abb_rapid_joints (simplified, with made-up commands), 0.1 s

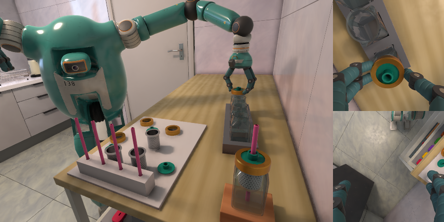R joints 133 75 -99 115 120 -84 -29, 395 -193 303, 0 0 -100, 0 100 0, 126, tips 0 -75 146, 12 74 147, -12 74 147. L joints 58 108 -70 84 -69 68 -162, 355 630 118, 0 0 -100, -88 -48 -1, 47, tips 0 32 145, 12 -32 146, -12 -32 146. Torso joints 466. Base. Camera 981 178 337, -90 20 -38, 25 96 -8
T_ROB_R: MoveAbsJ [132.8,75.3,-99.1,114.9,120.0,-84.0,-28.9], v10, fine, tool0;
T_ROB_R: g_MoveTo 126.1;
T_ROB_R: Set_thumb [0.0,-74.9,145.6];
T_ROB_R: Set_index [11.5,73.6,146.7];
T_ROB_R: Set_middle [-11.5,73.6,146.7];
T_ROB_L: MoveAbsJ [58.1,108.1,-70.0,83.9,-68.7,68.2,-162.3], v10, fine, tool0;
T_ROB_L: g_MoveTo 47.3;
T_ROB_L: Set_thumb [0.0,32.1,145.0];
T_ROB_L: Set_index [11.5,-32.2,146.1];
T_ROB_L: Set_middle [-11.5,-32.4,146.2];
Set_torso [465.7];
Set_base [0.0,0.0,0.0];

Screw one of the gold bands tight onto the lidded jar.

T_ROB_L: MoveAbsJ [58.2,108.0,-70.0,83.9,-68.7,68.2,-162.0], v10, fine, tool0;
T_ROB_L: g_MoveTo 32.8;
T_ROB_L: Set_thumb [0.0,24.6,143.5];
T_ROB_L: Set_index [11.5,-26.2,145.1];
T_ROB_L: Set_middle [-11.5,-26.4,145.2];
